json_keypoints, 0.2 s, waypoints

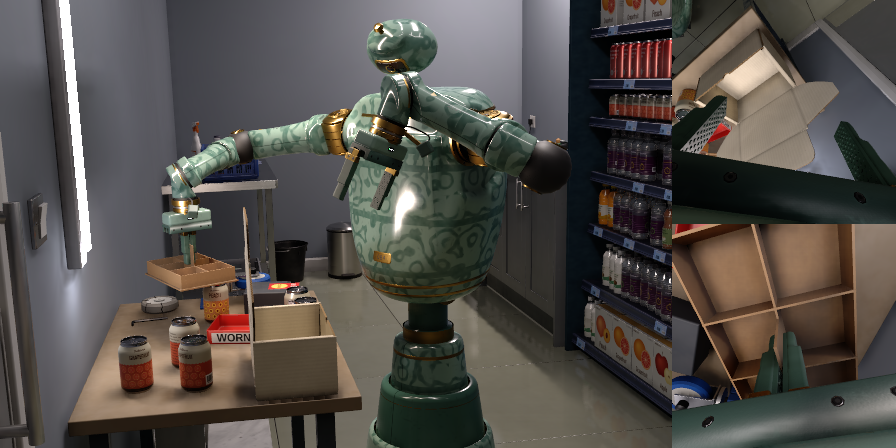R 437 -391 987, 0 0 -100, 100 -9 0, 1. L 408 226 1193, 34 -24 -91, 93 21 29, 110. Base. Camera 1394 1368 1417, -62 -76 -18, -77 64 -4
{"right": {"points": [437.3, -390.3, 1107.0, 426.8, -390.0, 987.0, 448.0, -391.8, 987.0]}, "left": {"points": [367.4, 254.5, 1301.9, 468.8, 239.4, 1212.0, 347.6, 212.0, 1173.8]}, "base": [0.0, 0.0, 0.000]}

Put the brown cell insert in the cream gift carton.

{"right": {"points": [386.6, -376.8, 1109.8, 372.4, -377.6, 990.2, 392.4, -377.3, 989.5]}, "left": {"points": [366.9, 254.5, 1302.1, 468.5, 239.5, 1212.2, 347.3, 212.1, 1173.9]}, "base": [0.1, 0.0, 0.000]}
